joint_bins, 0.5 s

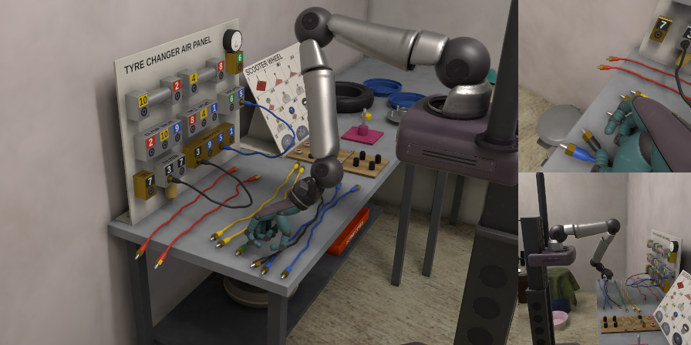R joints -2 83 32 115 6 -53 -10, 384 295 831, -7 41 -91, 99 15 -1, 11, tips 17 29 107, 18 65 108, 7 44 74, -10 40 66, -21 39 60. Torso joints 844. Base. Camera -173 1310 1616, 44 -78 -45, -87 -50 1

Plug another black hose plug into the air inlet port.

128 128 128 128 128 128 128 18 128 128 128 131 121 130 128 128 128 128 128 128 128 128 128 128 128 128 128
